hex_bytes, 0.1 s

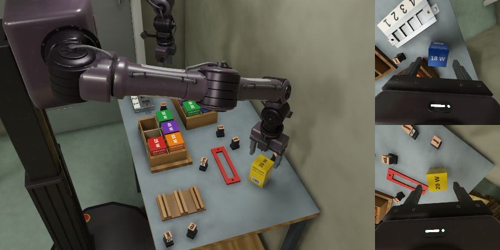R 264 927 780, 0 100 0, 78 0 -63, 80. L -84 927 1282, 0 100 0, 32 0 95, 80. Base. Camera 1867, 1 71 71, 100 -1 0

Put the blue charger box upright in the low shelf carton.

8008008008008008004547FC80381380080080045B800800800
